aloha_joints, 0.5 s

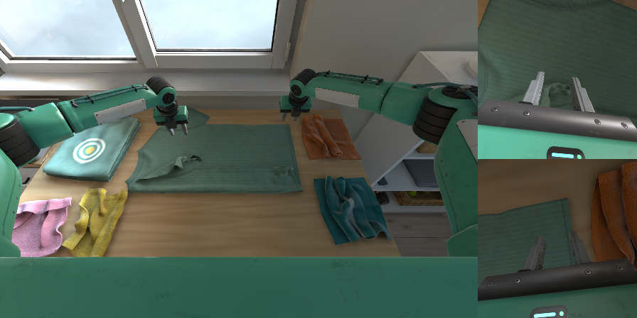R joints 82 28 -103 67 79 -60 44, 770 -215 864, 26 0 -97, 0 -100 0, 40. L joints 74 38 -90 82 74 -74 51, 685 240 868, 12 0 -99, 9 -100 1, 42. Torso joints 681. Base. Head 0 54. Camera 130 0 1462, 58 0 -82, 0 -100 0
[1.298, 0.667, -1.570, 1.433, 1.286, -1.288, 0.898, 0.39, 1.430, 0.491, -1.805, 1.165, 1.378, -1.051, 0.772, 0.36, 0.681, 0.000, 0.000, 0.000, 0.000, 0.948]

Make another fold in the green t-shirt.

[1.247, 0.746, -1.615, 1.615, 1.299, -1.313, 0.917, 0.39, 1.432, 0.491, -1.804, 1.165, 1.379, -1.052, 0.771, 0.36, 0.680, 0.000, 0.000, 0.000, -0.001, 0.948]
